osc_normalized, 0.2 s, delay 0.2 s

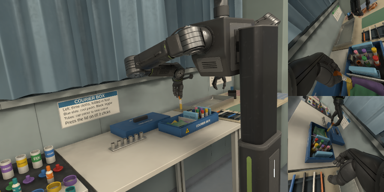R 301 -398 205, 0 1 -100, 70 72 0, 32, tips 13 17 105, 18 62 105, 4 62 105, -11 62 102, -23 63 92. L 395 -93 200, 0 0 -100, -66 75 0, 11, tips 12 -27 104, 17 -49 105, 3 -52 105, -10 -46 102, -23 -48 92. Base. Camera -464 921 473, 76 -63 -19, -65 -75 -10

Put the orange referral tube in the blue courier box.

[0.000, 0.000, 0.000, 0.000, 0.000, 0.000, 0.20, 0.000, 0.000, 0.000, 0.000, 0.000, 0.000, 0.000, 0.000, 0.000, 0.000, 0.000, 0.000, 0.000, 0.000, 0.000, -0.012, -0.195, -0.090, 0.000, 0.000, 0.000, 1.00, 0.000, 0.000, 0.000, 0.000, 0.000, 0.000, 0.000, 0.000, 0.000, 0.000, 0.000, 0.000, 0.000, 0.000, 0.000, 0.000, 0.000, 0.000]
